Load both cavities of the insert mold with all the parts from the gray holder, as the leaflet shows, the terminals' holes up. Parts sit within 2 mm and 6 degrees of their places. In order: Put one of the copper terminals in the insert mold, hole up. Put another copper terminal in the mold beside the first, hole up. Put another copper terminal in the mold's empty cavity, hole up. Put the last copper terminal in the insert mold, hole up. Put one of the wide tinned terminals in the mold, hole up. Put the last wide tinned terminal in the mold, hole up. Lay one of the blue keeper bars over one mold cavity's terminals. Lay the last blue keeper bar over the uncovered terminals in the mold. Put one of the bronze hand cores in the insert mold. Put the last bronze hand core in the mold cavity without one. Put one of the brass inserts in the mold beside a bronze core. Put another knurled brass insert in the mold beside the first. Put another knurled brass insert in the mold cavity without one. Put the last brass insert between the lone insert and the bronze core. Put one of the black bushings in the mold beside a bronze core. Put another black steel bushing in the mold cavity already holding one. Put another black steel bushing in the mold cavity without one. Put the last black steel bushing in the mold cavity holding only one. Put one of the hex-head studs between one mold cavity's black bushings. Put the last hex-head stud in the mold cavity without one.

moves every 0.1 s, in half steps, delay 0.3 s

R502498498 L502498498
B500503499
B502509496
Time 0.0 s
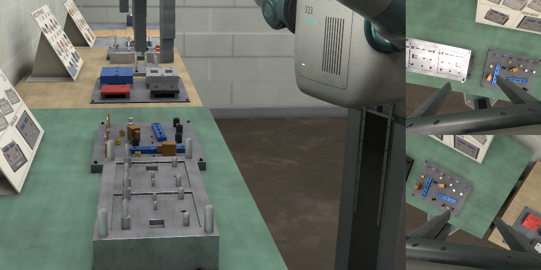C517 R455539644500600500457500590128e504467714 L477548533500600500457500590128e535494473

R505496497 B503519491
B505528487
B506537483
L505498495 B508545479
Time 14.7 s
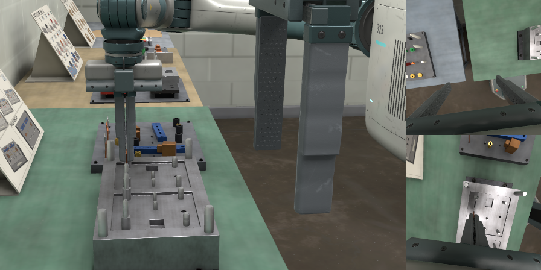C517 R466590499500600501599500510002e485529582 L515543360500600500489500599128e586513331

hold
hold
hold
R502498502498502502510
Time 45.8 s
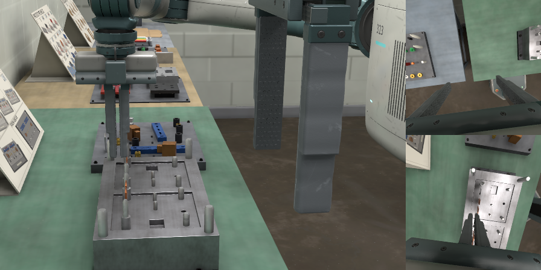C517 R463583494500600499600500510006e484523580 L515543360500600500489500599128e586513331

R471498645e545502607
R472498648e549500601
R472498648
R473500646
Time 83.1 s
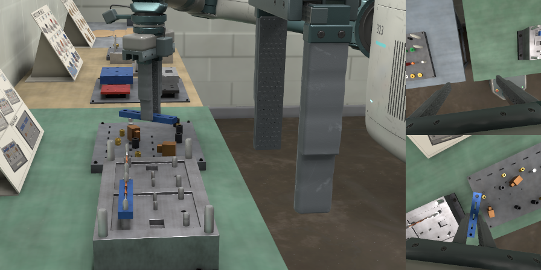C517 R474582540501600501551499586021e503524619 L515543360500600500489500599128e585513331

R487498421500550500500
R487498421498550502500
R489498424500550502500e465488430
R489498424500550502500
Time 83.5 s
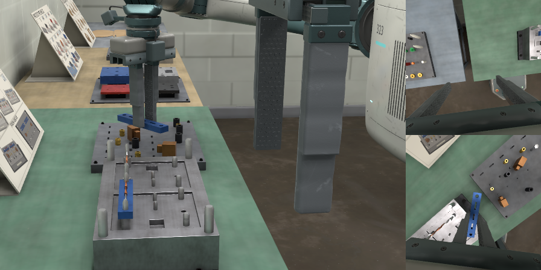C517 R472582527501600501573499568021e495523608 L515543360500600500489500599128e585513331

R489498424500550502500
R489498424498548500500
R488498426498548500500
R489498430498546500500
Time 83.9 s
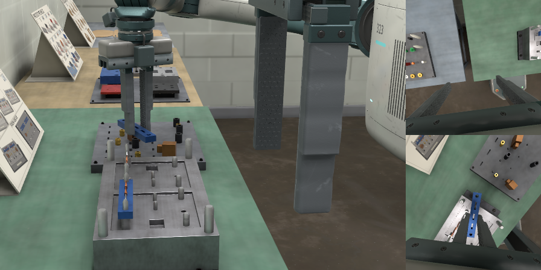C517 R469582514500600501590500544021e490522596 L515543360500600500489500599128e586513331

R491500441500540502500
R495502452500532502500
R497506469500520502500
R500512484500512502500
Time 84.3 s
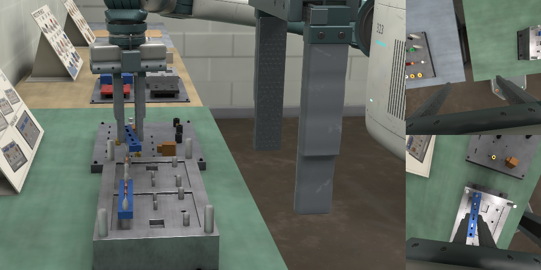C517 R467582502501600500598499520021e486521585 L515543360500600500489500599128e586513331

hold
hold
hold
hold
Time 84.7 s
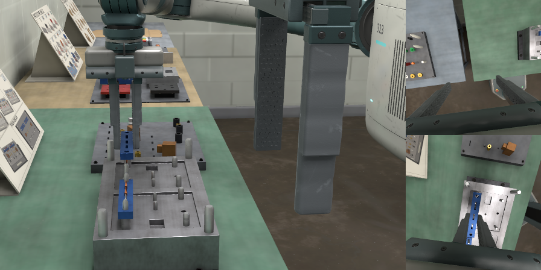C517 R467584498500600500599500510021e485522581 L515543360500600500489500599128e586513331

R502502502
R502504502
R502510502
R502512502
R502514502
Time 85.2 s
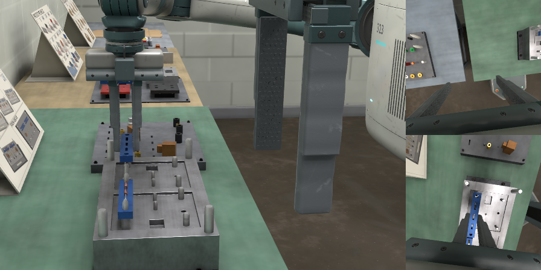C517 R467584498500600500599500510021e485522581 L515543360500600500489500599128e586513331

R502514502
R502510502
hold
hold
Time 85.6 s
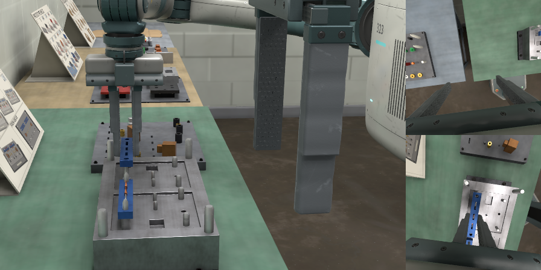C517 R467587498500600500599500510021e485523581 L515543360500600500489500599128e586513331

hold
R502508500
R502518500
R502526500
R502524502
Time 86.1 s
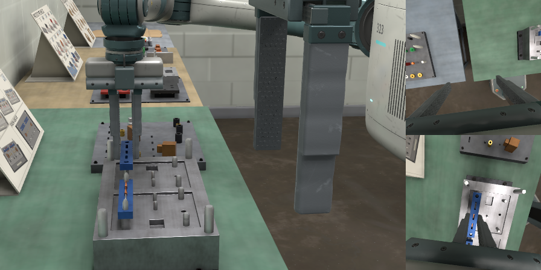C517 R467588498500600500599500510021e485524581 L515543360500600500489500599128e586513331

R502516502
hold
hold
hold
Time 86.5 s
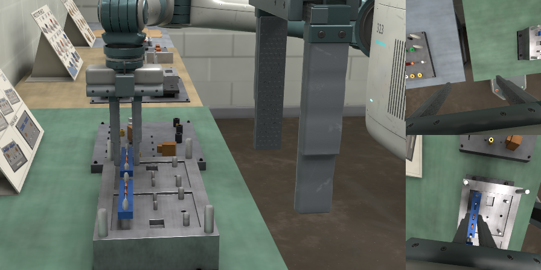C517 R467592498500600500599500510021e484526581 L515543360500600500489500599128e586513331

R502500500500500500510
R502500500500500500509
hold
R502498502
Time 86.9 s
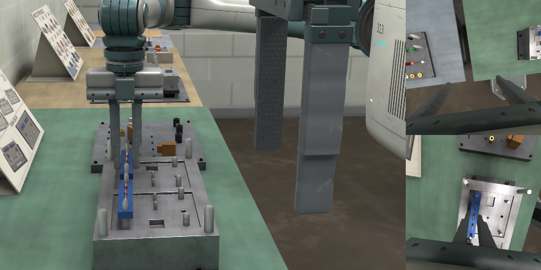C517 R467592498500600500599500510023e484527581 L515543360500600500489500599128e586513331

R502490502
R502478502
R502464509
R502454519500498500500
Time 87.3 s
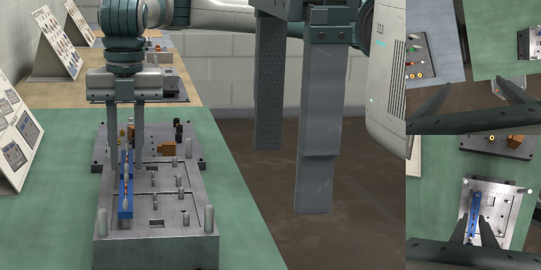C517 R467592498500600500599500510030e484527581 L515543360500600500489500599128e586513331

R499454541500494500500
R498464569500490500500
R496476600500488500500e530488585
R495488622500486500500e540494604
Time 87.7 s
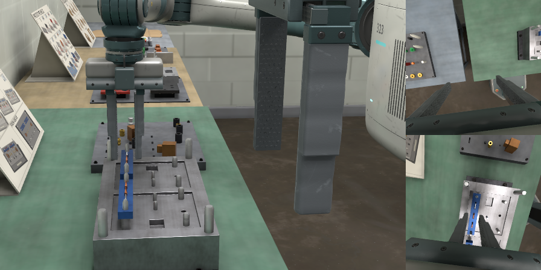C517 R466586500500600500599500511030e485523583 L515543360500600500489500599128e586513331

R494494634500484498500
R493498640500484498500
R492498642500482498500
R492500642500482500500
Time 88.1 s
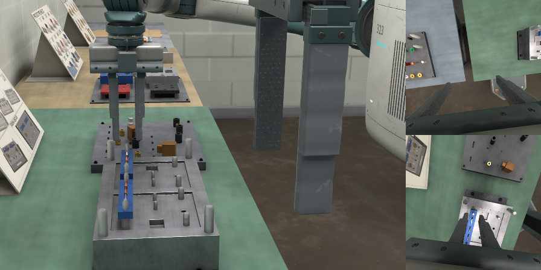C517 R465583518500600500598500519030e491522599 L515543360500600500489500599128e585513331

R494500642500482500504
R494500642500482500500
R494498642500484500500e572504588
R494498642502484500500
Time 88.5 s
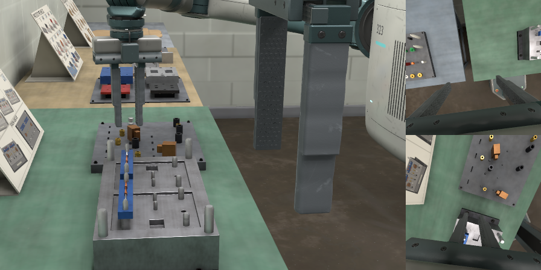C517 R463583540500600499596500529034e501524617 L515543360500600500489500599128e586513331

R495502640502484500500
R495510640502482500500
R494524634502484500500
R494538626502484500500
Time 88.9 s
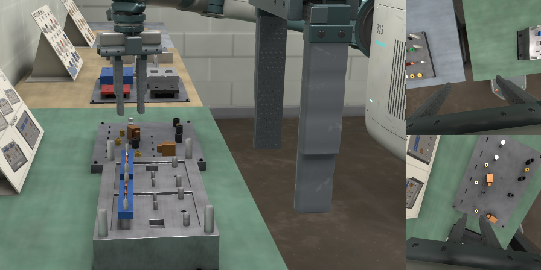C517 R462583563500600499593500538034e513525631 L515542360500600500489500599128e586513331

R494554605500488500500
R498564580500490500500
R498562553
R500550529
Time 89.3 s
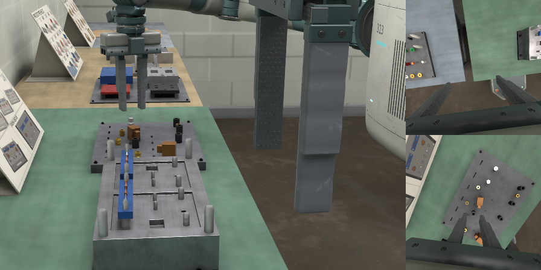C517 R461589584500600499589500546034e524529641 L515542360500600500489500599128e586513331

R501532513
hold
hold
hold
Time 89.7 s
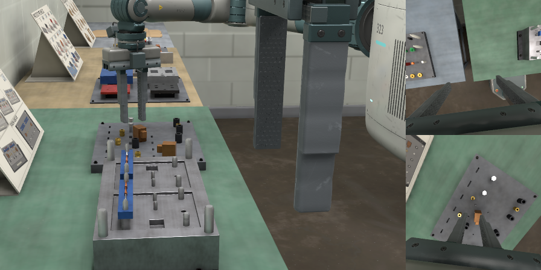C517 R460598591500600499588500548034e527532643 L515542360500600500489500599128e585513331

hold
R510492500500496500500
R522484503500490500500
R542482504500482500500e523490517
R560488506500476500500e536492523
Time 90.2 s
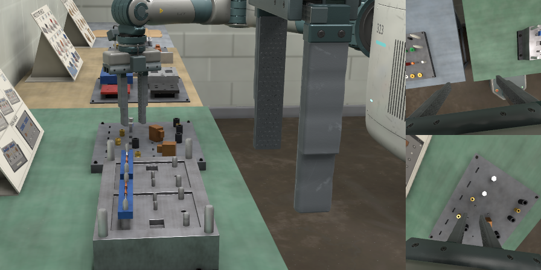C517 R460599591500600500588500548034e528532643 L515542360500600500489500599128e585513331

R567500505500476500500e539496525
R558512505500478500500
R542526504500484500500
R526536502
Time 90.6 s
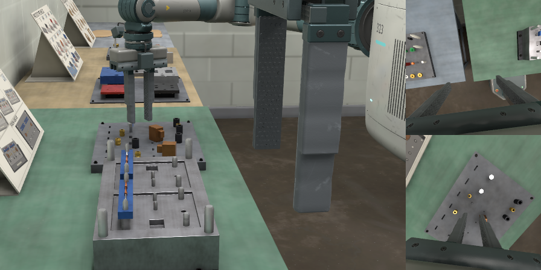C517 R467597591500600500582500557034e533531647 L515542360500600500489500599128e586513331

R512538501
R506530501
R504518501500498500500
hold
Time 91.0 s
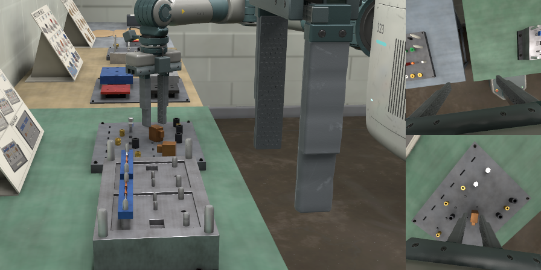C517 R473601592500600500577500563034e537533649 L515542360500600500489500599128e586513331

R502502500
hold
R502498500500500500466
R502498500
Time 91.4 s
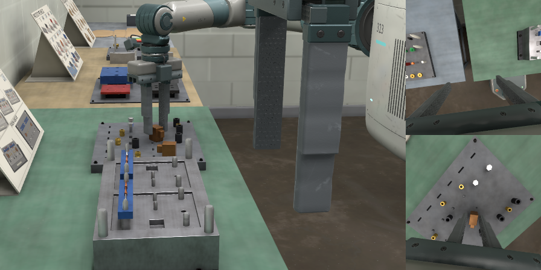C517 R474604592500600500577500564034e537533649 L515542360500600500489500599128e586513331

hold
hold
hold
hold
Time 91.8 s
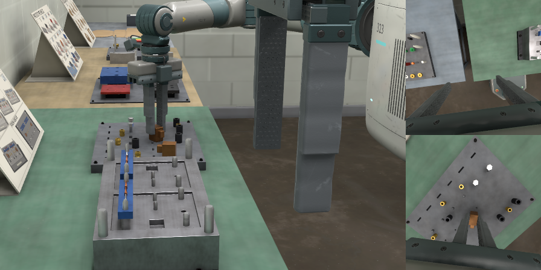C517 R474604592500600500577500564021e537533649 L515542360500600500489500599128e586513331

R503484497500502500500
R502466490
R502442466500508500500
R504426437500512500500
R505426405500520500500e436472459
R507440381500526500500
R506460364500530500500
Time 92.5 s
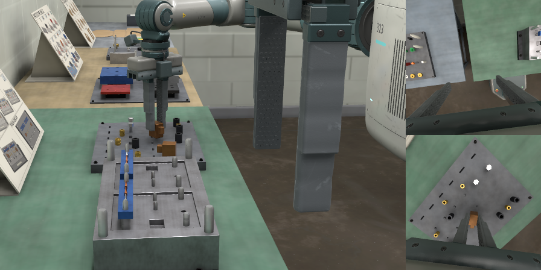C517 R474599589500600500578500562021e534532648 L515542360500600500489500599128e586513331

R506478358500530500500
R507488354498530500500
R507494352498530500500e403488406
R509496352498532500500
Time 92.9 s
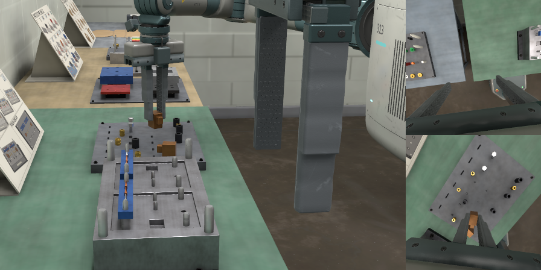C517 R474590570500600501586500550021e520528638 L515543360500600500489500599128e585513331

R509496352500532500500
R509496352500532502500
R509498354498532502500
R508498366498530502500
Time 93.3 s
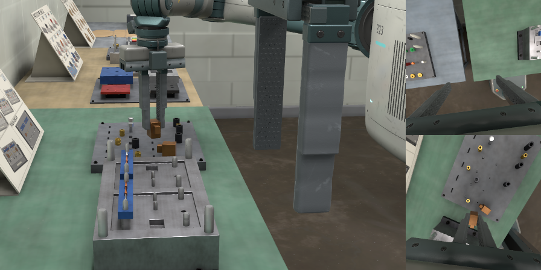C517 R475589546500600500594500534021e505526622 L515543360500600500489500599128e585513331

R506498382498526500500e444490395
R506498411500518500500e459492419
R504502439500512500500
R503508468
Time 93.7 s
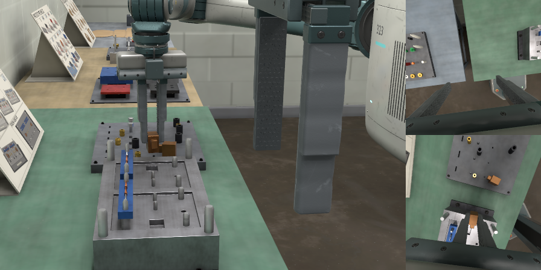C517 R476589522500600501598500517021e493526603 L515543360500600500489500599128e585513331

R503514486498504502500
hold
hold
R502500502
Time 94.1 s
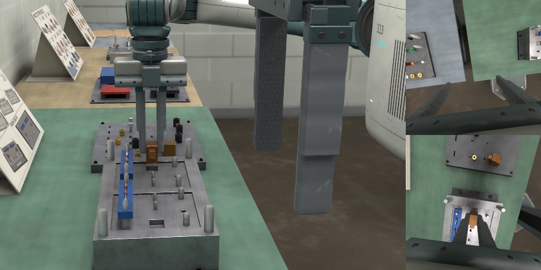C517 R477590512500600501599500510021e489526596 L515543360500600500489500599128e586513331

hold
hold
hold
hold
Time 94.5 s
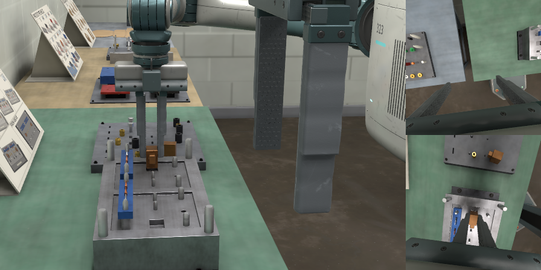C517 R477592512500600500600500510021e489526596 L515543360500600500489500599128e586513331

hold
hold
R503496505
hold
hold
R502498502
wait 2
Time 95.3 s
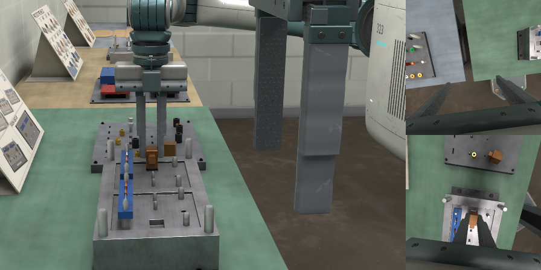C517 R477592512500600500600500510021e489526596 L515543360500600500489500599128e586513331

R502500500
R502502500502498500500
R502506500
R502510502
R502514502
R502518502
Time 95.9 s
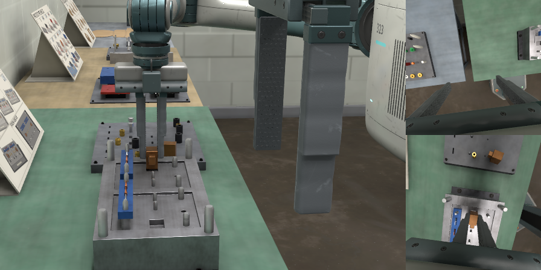C517 R477592512500600501599500511021e489527596 L515543360500600500489500599128e586513331

hold
hold
hold
hold
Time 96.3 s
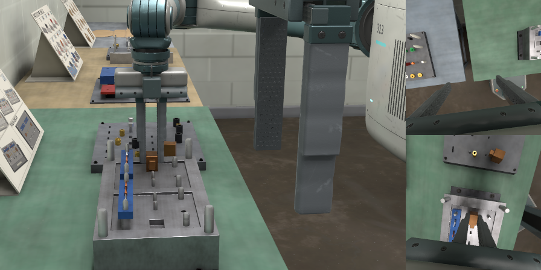C517 R477595512500600501599500511021e489528596 L515543360500600500489500599128e586513331

R502500502500500500510
R502500502500500500509
hold
hold
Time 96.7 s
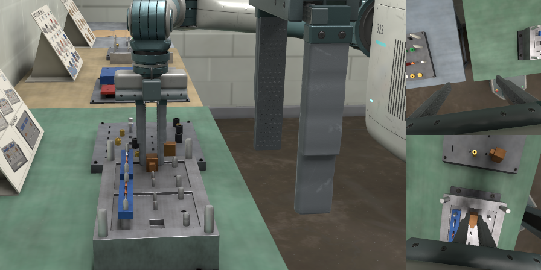C517 R477595512500600501599500511031e489529596 L515543360500600500489500599128e586513331

R502496500
R502484500
R503470503
R503460513500492500500
R506458526500480500500
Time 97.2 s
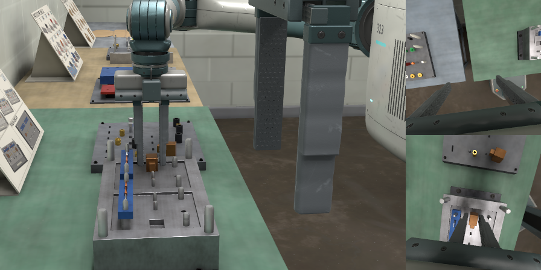C517 R477595512500600501599500511030e489528595 L515543360500600500489500599128e586513331

R507466551500460500500
R512478573500442500500
R514490591500426500500
R515496604498416500504e553504592
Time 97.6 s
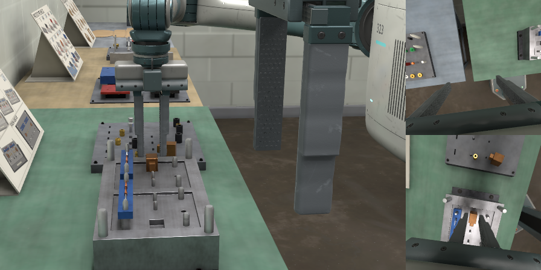C517 R477590514500600501599500517030e490525599 L515543360500600500489500599128e586513331

R516498608500410500500
R518498611500410498500
R518500611500408498500
R518502609500410498500
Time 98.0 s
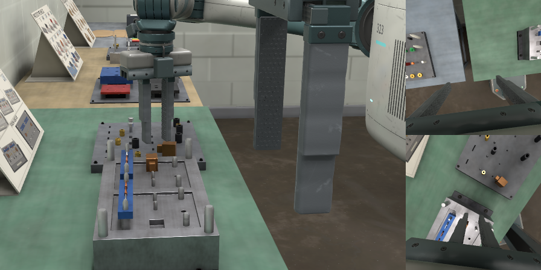C517 R479588528499600500584501555034e498526613 L515543360500600500489500599128e586513331

R517510604500414500500
R515520596500420500500
R513538579500436500500
R509550558502452500500e541520538
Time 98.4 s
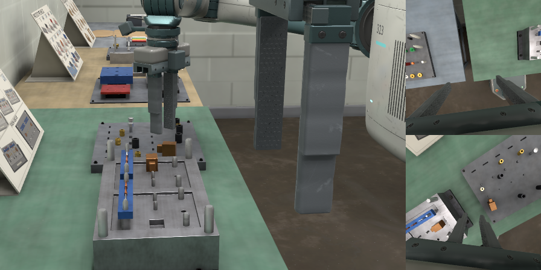C517 R481588546500600500546500589034e510528628 L515543360500600500489500599128e586513331

R507548534502470500500
R504540519
hold
hold
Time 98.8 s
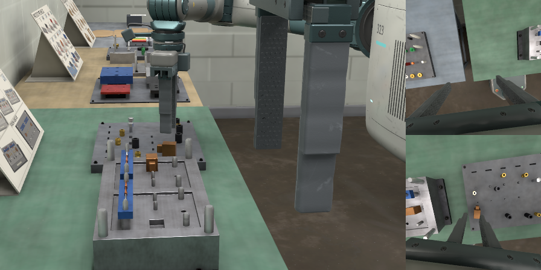C517 R483594558500600499512501599034e518531636 L515542360500600500489500599128e585513331

hold
R502500500
R502500500
hold
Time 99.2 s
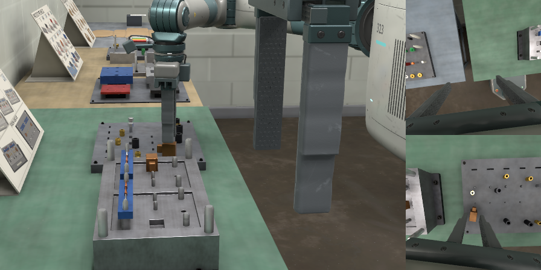C517 R483598560500600500508500600034e519533637 L515543360500600500489500599128e586513331

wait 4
R502512498
R502526498500502500500
R502532500
R500528500
R502518500
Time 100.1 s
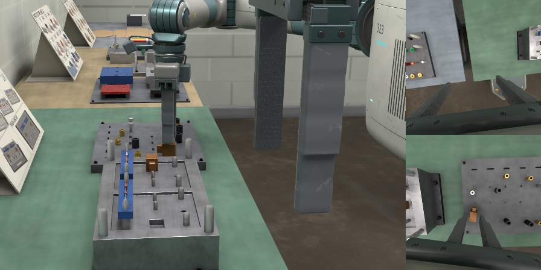C517 R483599559500600500508500600034e519533637 L515543360500600500489500599128e586513331

hold
hold
hold
R502498502500500500466
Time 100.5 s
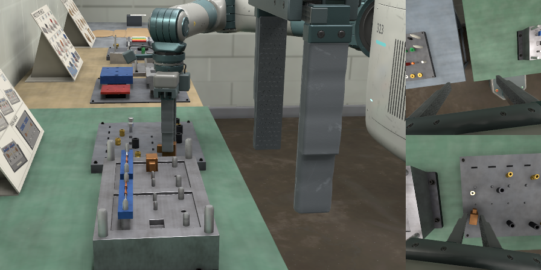C517 R483604559500600500509500600034e518535636 L515543360500600500489500599128e586513331

hold
hold
hold
hold
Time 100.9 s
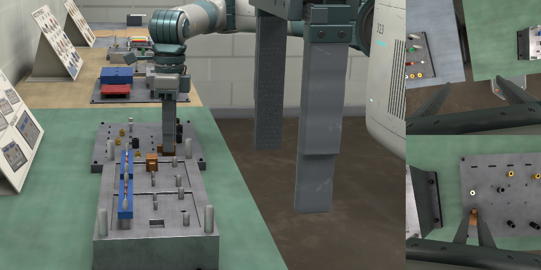C517 R483604559500600500509500600021e519535637 L515543360500600500489500599128e586513331

hold
R500484498500502500500
R500466492500504500500
R500436471500512500500
R502414447500520500500
R501406416500530500500e435452436
R502414394500538500500
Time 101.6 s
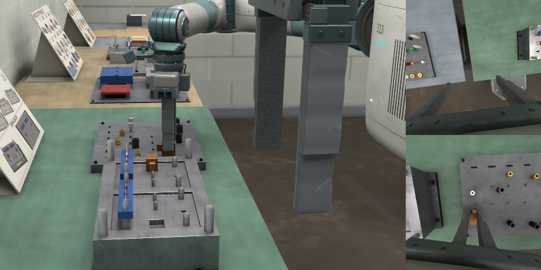C517 R483601559500600500510500599021e517534636 L515543360500600500489500599128e586513331

R501430379500544500500
R503448371500546500500
R501468369498548500500
R502482367498550500500e427478381
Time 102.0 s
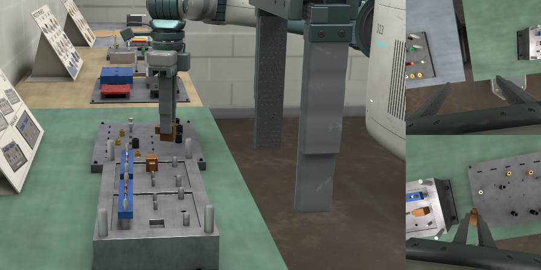C517 R483588545500600500527500596021e506526624 L515543360500600500489500599128e585513331

R502492365498550502500e434480378
R502496365500550502500
R502498365500550502500
R502496365498550500500
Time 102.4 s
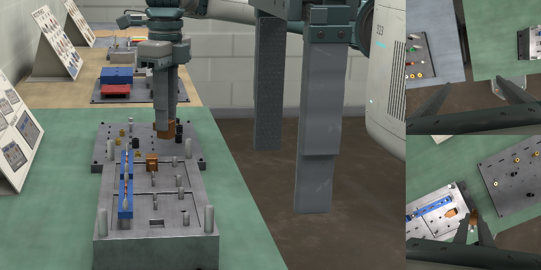C517 R483582523501600500552499585021e493522604 L515543360500600500489500599128e585513331

R502496367498550500500
R502498367498550502500
R502498367500550502500
R502498367500548502500e483486367
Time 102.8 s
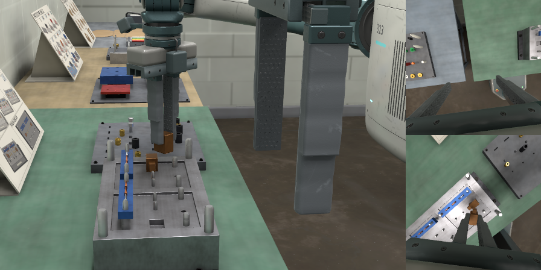C517 R483582501501600501574499567021e485520583 L515543360500600500489500599128e585513331

R502496367500550502500
R501498369498548502500
R502504375498546502500
R501514387498542502500
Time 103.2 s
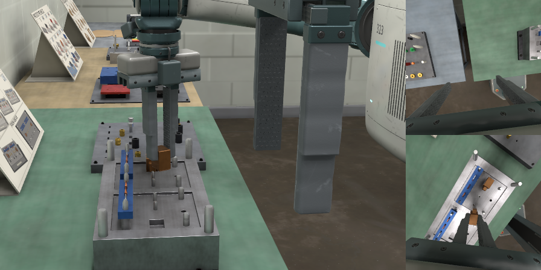C517 R483583479501600501590499544021e482518561 L515543360500600500489500599128e585513331

R502530410498534502500
R503542435498526502500
R502542464
R502534484
